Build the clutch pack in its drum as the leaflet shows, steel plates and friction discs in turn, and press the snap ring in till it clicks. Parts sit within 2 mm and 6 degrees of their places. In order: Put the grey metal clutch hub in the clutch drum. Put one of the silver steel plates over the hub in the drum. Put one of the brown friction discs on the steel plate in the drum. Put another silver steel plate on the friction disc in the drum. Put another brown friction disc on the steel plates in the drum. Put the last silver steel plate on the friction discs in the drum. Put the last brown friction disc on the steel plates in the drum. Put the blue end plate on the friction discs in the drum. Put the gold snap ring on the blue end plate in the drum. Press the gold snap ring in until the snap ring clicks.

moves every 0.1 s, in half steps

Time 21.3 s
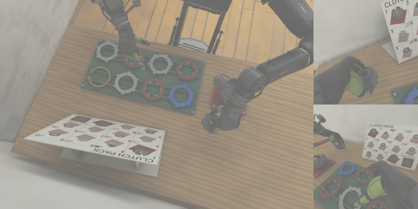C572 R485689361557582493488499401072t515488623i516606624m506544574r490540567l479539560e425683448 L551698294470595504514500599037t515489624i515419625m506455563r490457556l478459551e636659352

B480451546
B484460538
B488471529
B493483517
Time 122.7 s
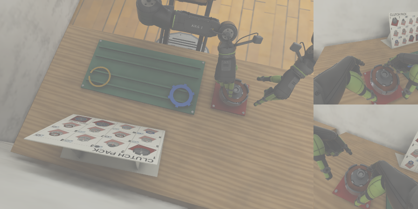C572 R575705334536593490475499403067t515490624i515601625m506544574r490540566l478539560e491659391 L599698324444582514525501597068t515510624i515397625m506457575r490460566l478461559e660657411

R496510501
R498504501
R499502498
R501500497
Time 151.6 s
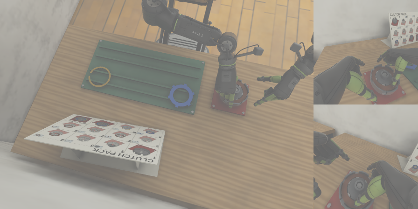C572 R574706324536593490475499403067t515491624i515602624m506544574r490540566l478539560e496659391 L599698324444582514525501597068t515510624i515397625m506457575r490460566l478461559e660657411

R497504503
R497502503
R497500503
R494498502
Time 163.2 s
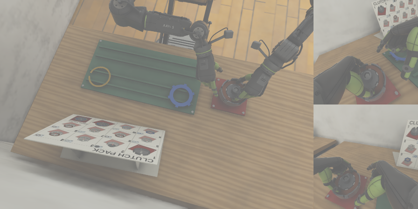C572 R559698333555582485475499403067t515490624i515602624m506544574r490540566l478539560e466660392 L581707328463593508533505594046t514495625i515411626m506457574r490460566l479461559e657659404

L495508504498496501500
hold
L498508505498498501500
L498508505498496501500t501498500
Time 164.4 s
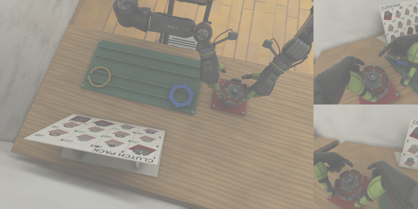C572 R563698331555582485475499403071t515488623i515605623m506544574r490540566l478539560e471660391 L586702327453588511527503596070t516511623i515395624m506457574r490460566l479461559e659658408

R526502494 L529488493507498519500
R518500497 L522490496506498515500
R509498501 L512490497503498507500
hold
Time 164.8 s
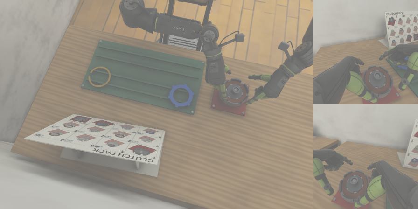C572 R568699330555582485475499403072t515488623i515605623m506544574r490540566l478539560e476660390 L591700326444582514525501597071t516512623i515395624m506457574r490460566l479461559e660658410

hold
hold
hold
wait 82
Rt500503501i500499501
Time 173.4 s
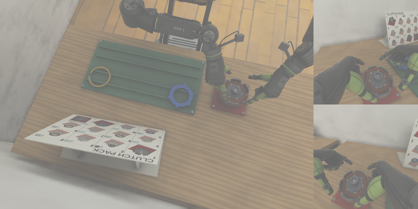C572 R568699330555582485475499403072t515488623i515605623m506544574r490540566l478539560e476661390 L591700326444582514525501597071t516512623i515395624m506457574r490460566l479461559e660658410

R504498500501502502500t500517501i500483502 L503496501
R510500498500502506500t500516501 L507496502
R513502499501502508500t500513500 L511496500
R511502500501504508500t500503500i500498500r500500499 L511496500
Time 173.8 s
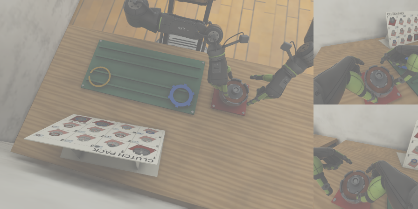C572 R570700330551585485473499404046t515504624i515588625m506544574r490540566l478539560e479660390 L593700325444582514525501597071t516512623i515395624m506457574r490460566l479461559e660658410

R511502500500504506500t500501500i501500500r500499500 L510494498
R511502500500502506500t500501500r500499500 L508494499
R512502497501502508500t500501500i500499500r500500501 L508494499
R512502497501504508500r500501500 L509496501
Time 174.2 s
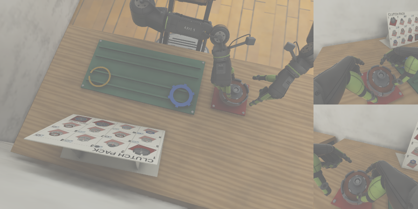C572 R572701329547587485472498404046t515505624i516588625m506544574r490540566l478539560e485659390 L595699325444582514525501597071t516512623i515395624m506457574r490460566l479461559e660658410

R513502499499502509500 L511496500
R511502500499502509500 L511496500
R511500500500504506500 L508494499
R511500500500504506500 L508494499
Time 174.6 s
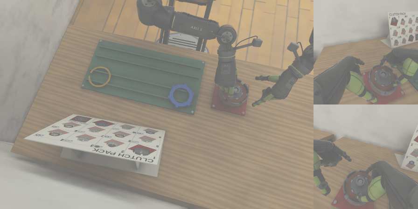C572 R575702328541590484470497405045t515505624i515588625m506544574r490541566l478539560e491658391 L597699324444582514525501597071t516512623i515395624m506457574r490460566l479461559e660658411

R510502498501502508500 L508494499
R510502498501502508500 L509496501
R511502500500502506500 L509496501
R507506502 L506496500
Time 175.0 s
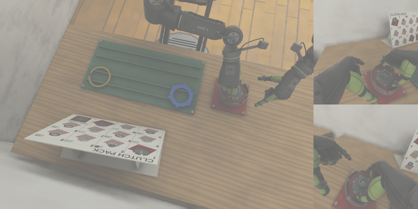C572 R578703328536592485469496405045t515505624i515588625m506544574r490541566l478539560e497658392 L600698323444582514525501597071t516512623i515395624m506457574r490460566l479461559e660658411

R503510503 L503496501
R499514503e512524502
R497512503e507524502
R497510503e507518502 Le501498497
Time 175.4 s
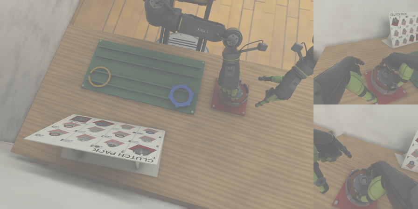C572 R578706328536592485469496405045t515505624i515588625m506544574r490541566l478539560e498661392 L600698323444582514525501597071t516512623i515395624m506457574r490460566l479461559e660658411

R499504503e507510502
R501500502500498500500e508508503
Re503502503
R499498503498496501500
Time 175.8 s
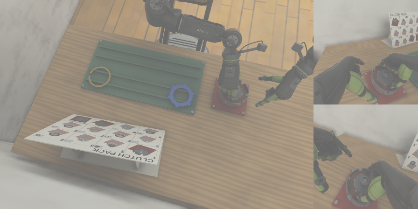C572 R578707327536592485470496405045t515505624i515588625m506544574r490541566l478539560e498662392 L600698323444582514525501597071t516512623i515395624m506457574r490460566l479461559e660657411

hold
R499498503500496500500
R498498501500496500500
Rt499500500
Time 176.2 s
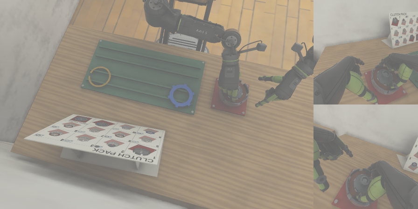C572 R578707327536592486472496404045t516505624i515588625m506544574r490541566l478539560e498662392 L600698323444582514525501597071t516512623i515395624m506457574r490460566l479461559e660657411

R499498503500498500500
R499498503500496500500
hold
R499498503498496501500
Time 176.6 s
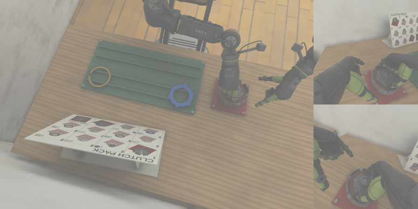C572 R578707327536592487474496403045t516505624i515588625m506544574r490541566l478539560e497662392 L600698323444582514525501597071t516512623i515395624m506457574r490460566l479461559e660657411

hold
R499498503500496500500t498500500
R499498503500496500500
hold
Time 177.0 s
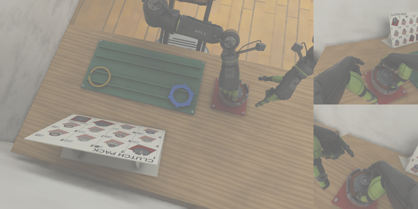C572 R578707327536592488477496403045t515505624i515588625m506544574r490541566l478539560e497662392 L600698323444582514525501597071t516512623i515395624m506456574r490460566l479461559e660657411

hold
hold
hold
hold
Rt498500499
hold
hold
Rt499500500
hold
hold
hold
hold
Rt500500501
hold
hold
Rt501499500
R499500503
hold
Rt501499500
Rt502499500
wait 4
Rt501500499
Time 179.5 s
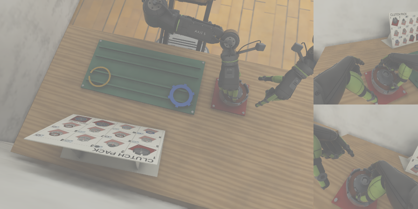C572 R578707327536592488477496403046t518504624i515588625m506544574r490541566l478539560e497662392 L600698323444582514525501597071t516512623i515395624m506457574r490460566l479461559e660657411

hold
hold
Rt498501501
Rt497501501
Rt498501501
Rt498500500
Rt498500500
hold
Rt497500500
hold
Rt497500499
Rt497500499
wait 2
Rt498501500
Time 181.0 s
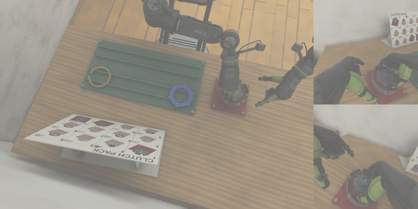C572 R578707327536592488477496403045t515505624i515588625m506544574r490541566l478539560e497662392 L600698323444582514525501597071t516512623i515395624m506457574r490460566l479461559e660657411

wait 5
Rt498501501
hold
hold
hold
Rt499500500
hold
Rt499500499
hold
R497490503499498498500
R493474505499498496500 L495498504
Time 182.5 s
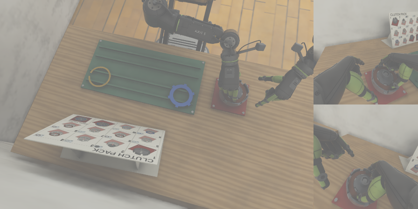C572 R578707327537592488477496403045t515505624i515588625m506544574r490541566l478539560e496662392 L600698323444582514525501597071t516512623i515395624m506457574r490460566l479461559e660657411

R483466507499500492500t499488500i500512500 L487498505
R470472510499502486500t500482499i500518498 L476500510
R463482515498502479500t501485499 L468502511
R461486516497502477500 L468502511
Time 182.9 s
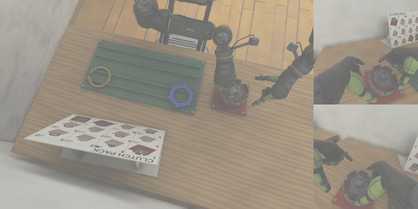C572 R574702328543589487476497403066t514491624i515602625m506544574r490541566l478539560e486663391 L597699324444582514525501597071t516512623i515395624m506457574r490460566l479461559e660657410

R465486514498502479500 L470502510
R472490511500500483500 L476500510
R481492507500500489500 L483500507
hold
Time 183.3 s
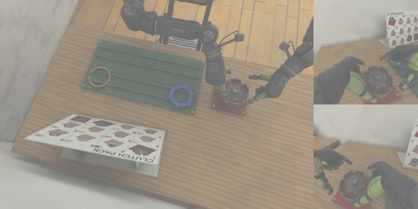C572 R568699330556582485475499403071t515488623i515606624m506544574r490541566l478539560e476666391 L591700326444582513525501597071t516512623i515395624m506457574r490460566l479461559e660658410

R497498503499500498500 L497498503
hold
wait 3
R499496503
hold
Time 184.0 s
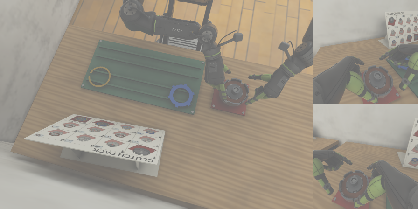C572 R567699331556581485475499403071t515488623i515606624m506544574r490541566l478539560e475667391 L591700326444582514525501597071t516512623i515395624m506456574r490460566l479461559e660658410

hold
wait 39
R475498501500496500500e478484500 L476496505500496500500
R451498500500490500500e449478503 L449496507500490500500
R424496498500484500500 L422496509500486500500e489504477
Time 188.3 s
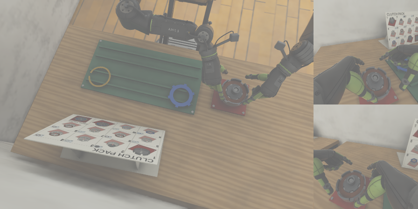C572 R563699330557581487478499402071t515488623i515606624m506544574r490541566l478539560e470664391 L586700326444582512522501598072t516512623i515395624m506457574r490460566l479461559e659658408

R411498497500482500500 L407496511502482499500e482502466
R403494495500480500500 L399492512500480500500
R404500497502480499500 L400496514500480500500
R406498496502480499500 L401496511500480500500
